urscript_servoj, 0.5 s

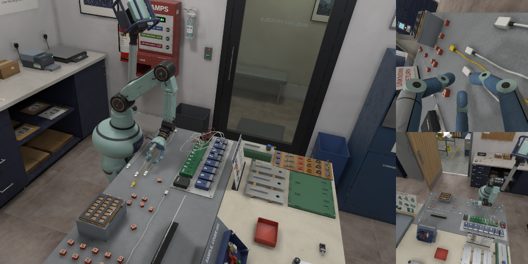R joints 1 38 138 -85 60 1, 281 -223 943, -9 -86 -50, 6 49 -87, 27, tips 0 -21 147, 18 11 147, -19 11 147. Torso joints 315. Base. Camera 877 -1500 2023, -21 82 -53, 95 29 8
servoj([0.0207, 0.6581, 2.4139, -1.4908, 1.0467, 0.0245])
rq_move(207)
set_thumb([0.000, -0.021, 0.147])
set_index([0.018, 0.011, 0.147])
set_middle([-0.019, 0.011, 0.147])
set_torso([0.315])
set_base([0.000, 0.000, 0.0000])

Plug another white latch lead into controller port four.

servoj([0.0361, 0.7160, 2.4053, -1.5413, 1.0401, 0.0784])
set_thumb([0.000, -0.020, 0.146])
set_middle([-0.019, 0.012, 0.146])
set_base([0.000, 0.000, -0.0001])
